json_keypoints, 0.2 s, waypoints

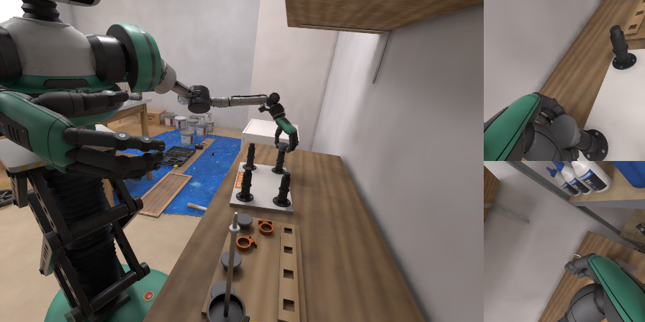R 459 -52 410, 17 99 -3, 91 -17 -39, 96, tips 15 -12 123, 21 106 124, 4 106 125, -13 107 122, -28 104 102. L 349 701 139, -1 -1 -100, -100 8 1, 42, tips 15 -19 124, 21 -77 125, 4 -76 125, -12 -73 122, -28 -75 109. Base. Camera 748 -215 503, -51 75 -42, 80 59 9
{"right": {"points": [439.1, -169.9, 412.9, 406.7, -42.0, 432.3, 511.9, -61.2, 387.4], "thumb": [15.0, -12.0, 123.1], "index": [21.1, 105.7, 124.2], "middle": [4.0, 106.3, 125.3], "ring": [-12.5, 106.7, 121.6], "little": [-28.1, 104.4, 102.2]}, "left": {"points": [349.3, 701.6, 259.0, 317.6, 703.6, 139.2, 379.5, 698.3, 138.8], "thumb": [15.4, -19.2, 123.9], "index": [21.4, -76.6, 125.0], "middle": [3.6, -76.1, 125.0], "ring": [-12.4, -72.7, 121.5], "little": [-27.6, -75.0, 109.5]}, "base": [0.0, 0.0, 0.000]}

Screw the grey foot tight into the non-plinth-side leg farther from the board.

{"right": {"points": [437.8, -170.4, 414.3, 406.2, -42.2, 432.4, 511.2, -62.4, 387.6]}, "left": {"points": [346.9, 700.4, 263.8, 321.7, 678.6, 143.8, 373.2, 721.0, 143.9], "thumb": [15.5, -16.6, 123.9], "index": [21.4, -77.8, 125.0], "middle": [3.7, -78.0, 124.9], "ring": [-12.4, -78.5, 121.5], "little": [-27.6, -80.8, 109.4]}}
